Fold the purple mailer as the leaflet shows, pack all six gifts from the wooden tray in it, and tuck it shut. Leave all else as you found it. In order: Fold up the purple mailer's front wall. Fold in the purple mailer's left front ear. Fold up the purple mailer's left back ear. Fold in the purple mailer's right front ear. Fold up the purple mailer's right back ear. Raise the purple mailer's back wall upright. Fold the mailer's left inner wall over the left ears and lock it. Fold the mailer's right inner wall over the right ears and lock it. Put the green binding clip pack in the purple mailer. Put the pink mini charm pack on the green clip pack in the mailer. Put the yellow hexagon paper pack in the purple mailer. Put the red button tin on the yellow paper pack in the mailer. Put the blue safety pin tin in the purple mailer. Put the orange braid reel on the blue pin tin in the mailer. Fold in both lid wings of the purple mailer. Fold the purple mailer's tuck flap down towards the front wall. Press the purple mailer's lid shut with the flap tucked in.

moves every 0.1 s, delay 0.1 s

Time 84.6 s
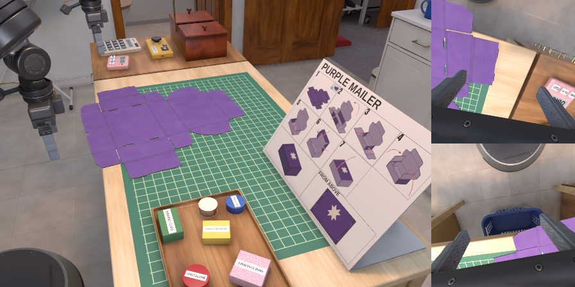C535 R404628430500600500462500593110e426535376 L399615558500600500463500593110e339541568

hold
R500498500 L500498500
R500493500e500494500 L500493500e500493500
R500487500e500486500 L500487500e500486500
R500480500e500480500 L500480500e500480500
R499475499e499477499 L499475500e500477499
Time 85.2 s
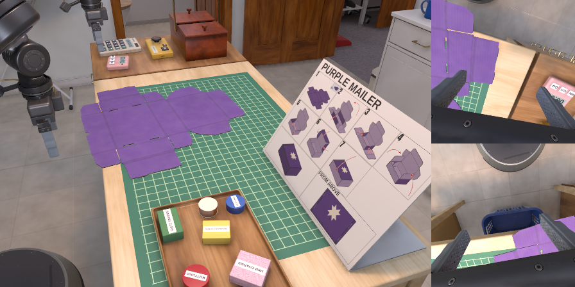C535 R404625430500600500462500593110e426533376 L400612558500600500463500593110e339539568

R500472500e498475498 L499472500e500475499
R500474499e498475498 L500474499e500476499
R500477500e499477499 L500476499e500477500
R500479500e501479501 L500479500e500479500
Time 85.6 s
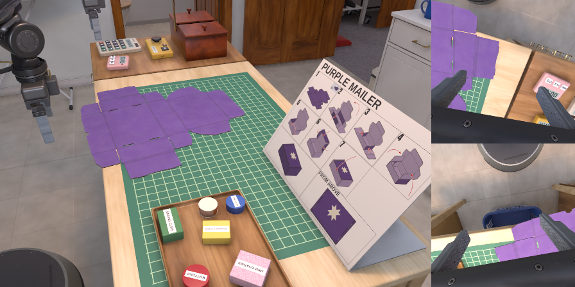C535 R404615430500600500462500593110e425523375 L399601558500600500462500593110e339529567

R500479500e501479501 L500479500e500478500
R500478500e500478500 L500479500e500478500
R500478500e500478500 L500478500e500478500
R500478500e500478500 L500478500e500479500
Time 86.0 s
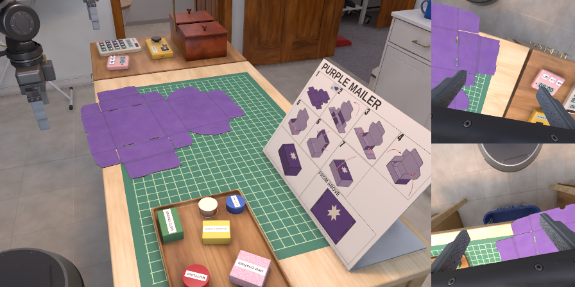C535 R404606430500600500462500593110e425514376 L399593558500600500463500593110e339520567

R500479500e501479501 L500479500e500479500
R500478500e500478500 L500478500e500478500
R499478500e500478500 L500478500e500478500
R499478500e500478500 L500478500e500478500
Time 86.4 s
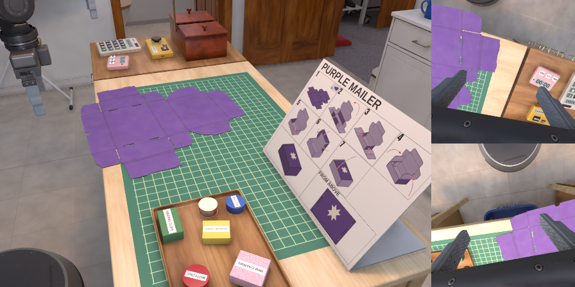C535 R404597430500600500462500593110e425505376 L399584558500600500463500593110e339512567

R500481500e501480501 L500480500e500480501
R500486500e503483503 L500485500e501483502
R500492500e502490502 L500492500e500489502
hold
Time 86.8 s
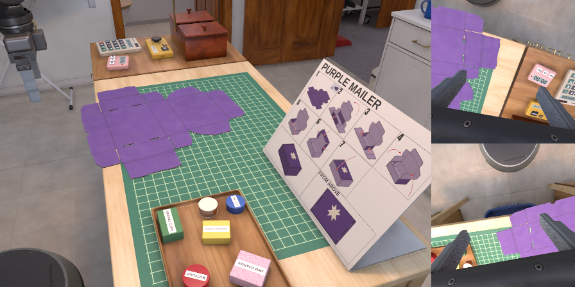C535 R404589430500600500462500593110e425497376 L399576558500600500463500593110e339503568

hold
hold
hold
hold
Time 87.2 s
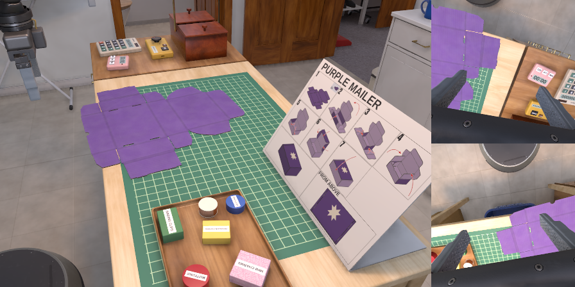C535 R404589430500600500462500593110e426496376 L399576558500600500463500593110e339502568

B502500503
L500500500 B509500514
B520501531
L501502503 B528501545
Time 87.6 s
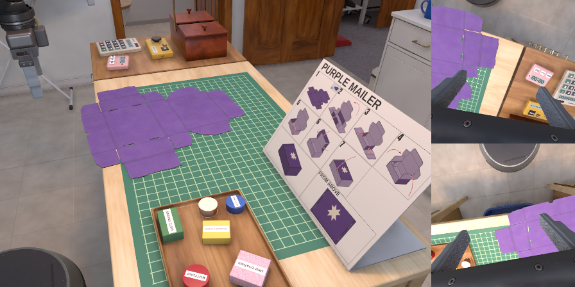C535 R405589433500600501460500592110e428496379 L398575561500600500460500592110e338502569

B529501547
B524501538
B513500521
hold
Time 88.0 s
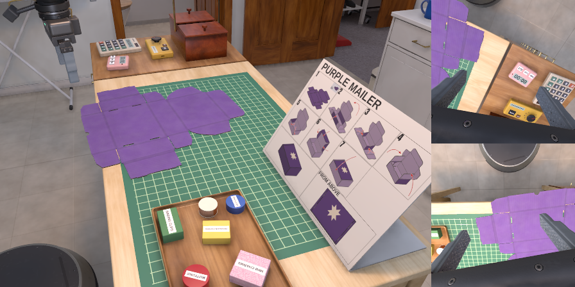C535 R416589452500600500449500586110e443496399 L392577578500600499449501586110e330502577

L497495492
R498499495
hold
hold
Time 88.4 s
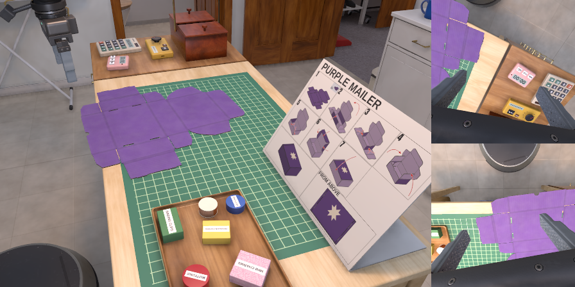C535 R414589450500600501449500586110e445496401 L391575576500600500449500586110e330502577

hold
hold
hold
hold
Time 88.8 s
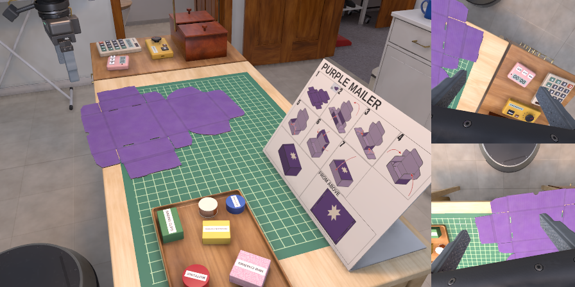C535 R415589451500600500449500586110e445496401 L391576577500600500449500586110e330502577

hold
R507508509501519501495 L501514479501509499489e498493496
R513515516502538501489 L501527456501518498479e500491494
R516519517502548502500 L500533441502523497500e507497495
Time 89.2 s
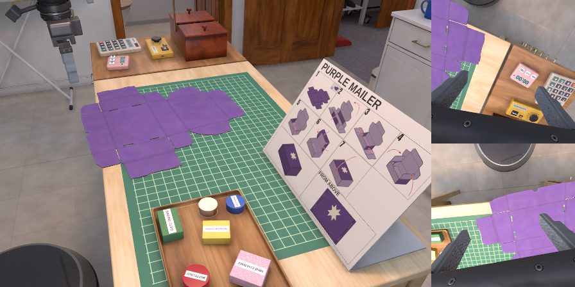C535 R416591453499600501464499593102e445497401 L391579571501600501456500590098e330502577

R517519517502549502495 L500532440502523497486e515504497
R516519518502549503500 L500533442502524497500e522508495
R516519519502549503495 L501535443502525497488e530509491
R515519518501549503500 L501537444502525497500e537511487
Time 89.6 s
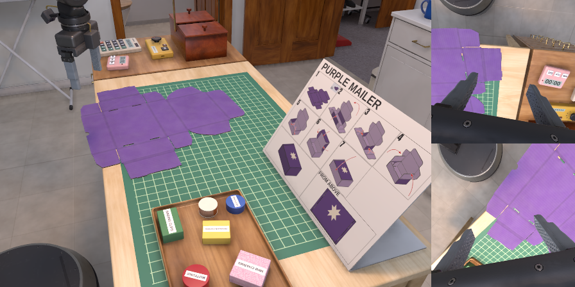C535 R423599460497600504531497595089e449505405 L392593548505600503487497599070e335502574

R515519517501549504495 L501537443502525498487e543513482
R515519516501549504500 L500538443503527498500e548516476
R515519516502549504494 L500539445504528497486e552520470
R514519516501549505500 L500541447504529497500e554525464
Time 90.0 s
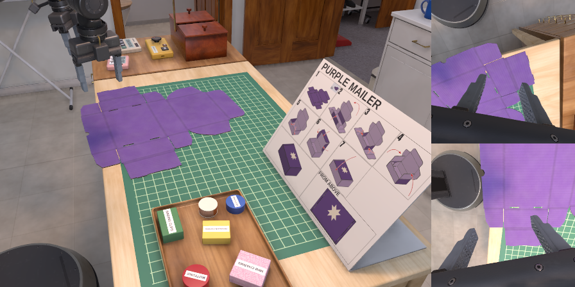C535 R429606467496600507584499554079e452513409 L392608526510599505523493597045e353507567

R513520516501549505495 L500543449505529498485e555530459
R513519516500548506500 L500545452506530498500e553534452
R513519515500548506495 L500546453506531498485e549539448
R512519514500549506500 L500545457506531498500e541541449
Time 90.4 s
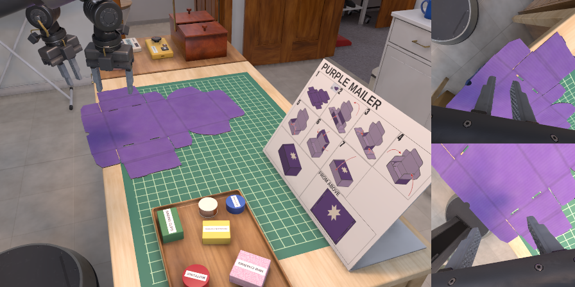C535 R434614474494599511599507488068e455522411 L392626506515598508559484579017e375518551

R511519514500549506494 L500544462507530498490
R511518514500549507500 L500539469507527498500
R511519514500548508495 L499532476506522499500e517536469
R511519513500548508500 L500518487503513499500e508523484
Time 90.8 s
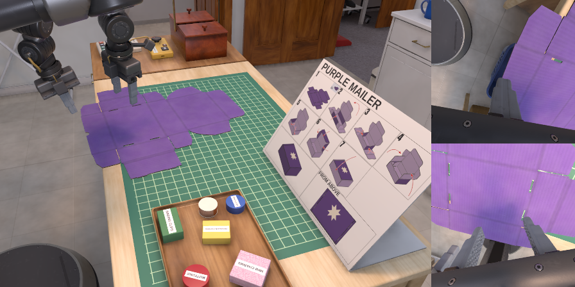C535 R439622479493599514568515429057e457531413 L393643491521597510585477548000e390535531

R511519512499548509495 L500507495e502511497
R510519512498548509500
R509519511498548509495 L499499500
R509519511498548509500
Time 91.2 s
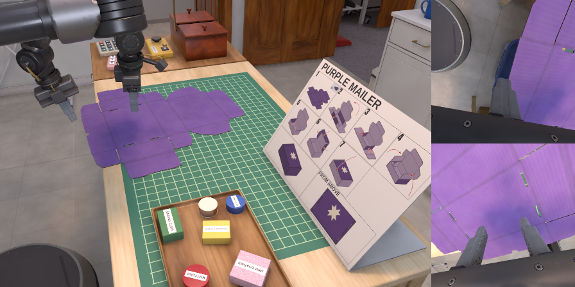C535 R443630484492598517507518402047e458542415 L393646489522597510588476541000e392541528

R509519510499548510494e501524501
R508519509499548511500e501523501
R508518509498548511495e499524500
R507519508497547511500e498524501
